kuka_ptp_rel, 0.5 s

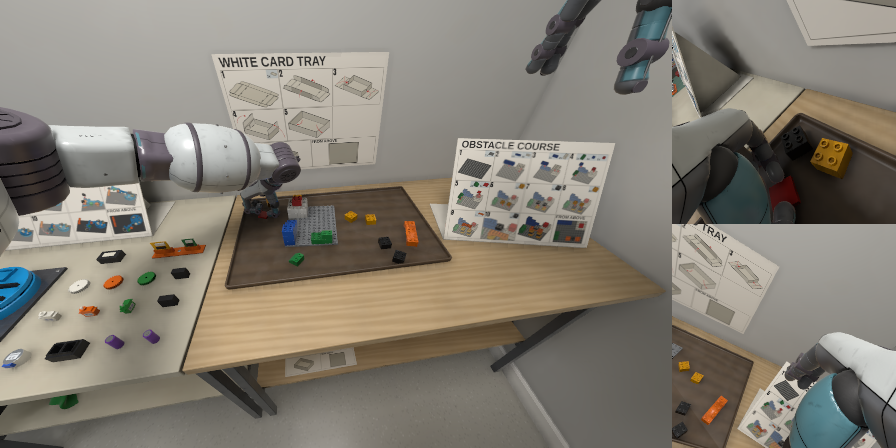R joints 134 63 -55 119 -94 106 -129, 600 -296 468, 0 0 -100, 100 0 0, 119, tips 21 -14 152, 30 130 154, 6 130 155. L joints 129 34 -114 85 68 -94 131, 848 276 7, 0 0 -100, -19 -98 0, 13, tips 24 -34 134, 26 -80 136, 8 -54 93. Torso joints 347. Base. Head 2 41. Camera 245 3 505, 75 2 -66, 3 -100 0

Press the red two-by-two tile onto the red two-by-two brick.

R: PTP_REL {A1 0.23, A2 -0.09, A3 0.09, A4 -0.10, A5 0.09, A6 0.18, A7 -0.01}
L: PTP_REL {A1 1.13, A2 0.00, A3 -0.68, A4 0.38, A5 0.78, A6 0.02, A7 0.04}
L: GRIP(0.0)
L: SET_thumb({thumb_x 1.1, thumb_y -8.8, thumb_z -2.9})
L: SET_index({index_x 2.0, index_y 8.7, index_z -3.9})
L: SET_middle({middle_x 0.0, middle_y 0.7, middle_z -7.2})
SET_torso({t1 -1.8})
